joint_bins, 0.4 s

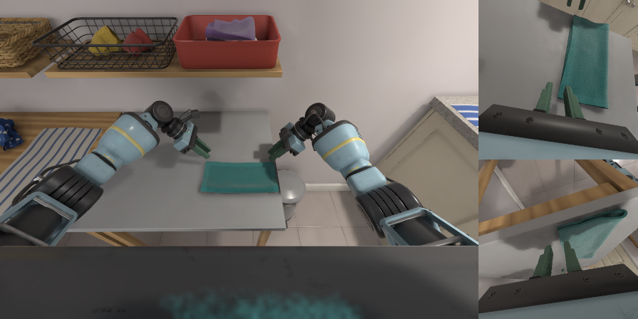R joints 62 14 -28 56 -113 90 108, 572 -125 46, -8 61 -79, -100 -1 9, 23. L joints 70 21 -53 55 89 -79 -69, 576 122 52, -8 -62 -78, -99 0 10, 23. Torso joints 487. Base. Head 0 52. Camera 128 0 583, 62 0 -79, 0 -100 0

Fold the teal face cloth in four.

122 138 130 153 129 128 124 67 127 144 126 155 128 134 136 70 128 128 128 128 128 128
